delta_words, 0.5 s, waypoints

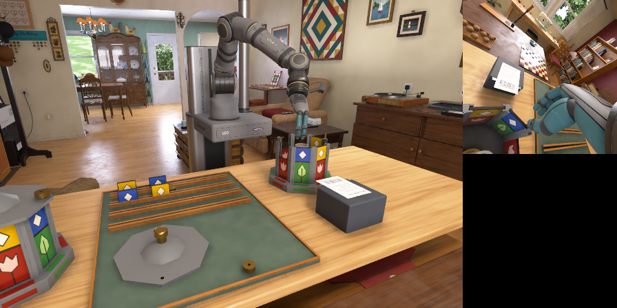R 198 199 770, -1 100 -2, -18 -2 -98, 18, tips 13 24 105, 18 55 106, 3 55 105. Base. Camera 381, -1 32 95, 100 2 0

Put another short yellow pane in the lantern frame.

R left 205 down 31 near 24 ccw 16 open 1t499500500i500499500m500500500 B500500500
